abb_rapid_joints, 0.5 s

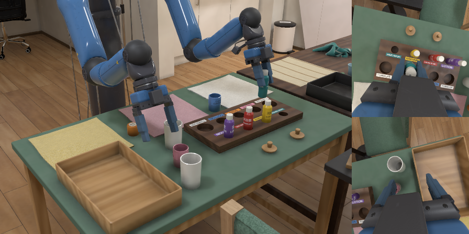R joints 2 29 94 0 -95 -1, 681 -232 915, 47 -1 -88, -1 -100 0, 82. L joints 6 22 108 2 -105 -2, 608 259 921, 42 1 -91, 3 -100 1, 31. Torso joints 606. Base. Camera 1490 -761 1458, -72 52 -46, 59 81 -1
T_ROB_R: MoveAbsJ [1.7,29.2,93.6,0.3,-94.9,-1.0], vmax, fine, tool0;
T_ROB_R: g_MoveTo 81.8;
T_ROB_L: MoveAbsJ [5.5,21.8,108.4,1.9,-105.4,-2.5], vmax, fine, tool0;
T_ROB_L: g_MoveTo 31.1;
Set_torso [606.1];
Set_base [0.0,0.0,0.0];

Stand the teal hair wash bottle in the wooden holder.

T_ROB_R: MoveAbsJ [-2.9,36.1,78.8,-0.3,-87.1,0.4], vmax, fine, tool0;
T_ROB_L: MoveAbsJ [11.9,24.9,100.0,1.9,-100.3,-3.2], vmax, fine, tool0;
T_ROB_L: g_MoveTo 25.4;
